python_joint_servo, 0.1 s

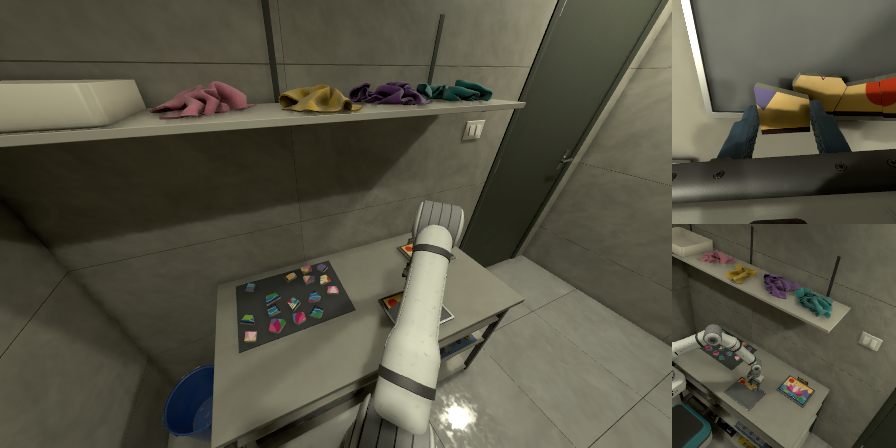R joints 47 55 86 0 38 -52, 478 -445 53, 0 0 -100, -9 100 0, 48. Torso joints 484. Base. Camera 5 115 824, 76 -32 -56, -39 -92 0
arm.servo_j([0.816, 0.963, 1.506, -0.006, 0.672, -0.902])
arm.gripper.move(0.048)
torso.move(0.484)
base.move(0.000, 0.000, 0.000)

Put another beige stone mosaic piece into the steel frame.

arm.servo_j([0.844, 0.983, 1.469, -0.006, 0.687, -0.835])
arm.gripper.move(0.042)
